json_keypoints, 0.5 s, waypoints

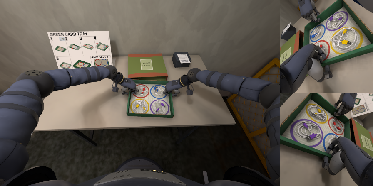R 558 -202 823, -2 -10 -99, 25 96 -10, 2, tips 17 34 106, 19 56 108, 7 45 63, -10 43 56, -22 42 51. L 571 67 825, -2 8 -100, -17 98 9, 14, tips 17 -27 106, 17 -67 108, 7 -43 73, -10 -41 66, -22 -40 60. Base. Head 0 54. Camera 122 0 1462, 58 0 -81, 0 -100 0
{"right": {"points": [560.6, -190.2, 942.0, 555.0, -212.5, 823.7, 560.4, -191.6, 821.5], "thumb": [16.9, 34.0, 106.1], "index": [18.5, 56.2, 107.8], "middle": [6.7, 45.3, 62.7], "ring": [-10.0, 43.1, 55.8], "little": [-22.0, 41.8, 50.6]}, "left": {"points": [572.9, 57.4, 944.2, 567.9, 83.8, 826.1, 573.6, 50.9, 823.2], "thumb": [17.3, -26.6, 106.2], "index": [17.2, -66.9, 107.7], "middle": [6.5, -43.3, 73.3], "ring": [-9.6, -40.5, 66.0], "little": [-21.8, -39.6, 59.6]}, "base": [0.0, 0.0, 0.000], "head": [0.000, 0.948]}

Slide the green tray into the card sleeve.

{"right": {"points": [561.0, -190.2, 940.9, 555.4, -211.9, 822.6, 560.4, -192.7, 820.5], "thumb": [17.0, 38.7, 103.5], "index": [19.8, 49.1, 103.9], "middle": [6.7, 44.5, 63.4], "ring": [-10.1, 43.3, 55.7], "little": [-21.6, 41.8, 50.5]}, "left": {"points": [573.7, 57.7, 939.7, 569.5, 81.0, 821.3, 574.0, 55.0, 819.0], "thumb": [17.3, -31.1, 106.2], "index": [17.2, -62.4, 107.7], "middle": [6.5, -43.4, 74.1], "ring": [-9.6, -40.5, 66.1], "little": [-21.7, -39.6, 59.7]}}
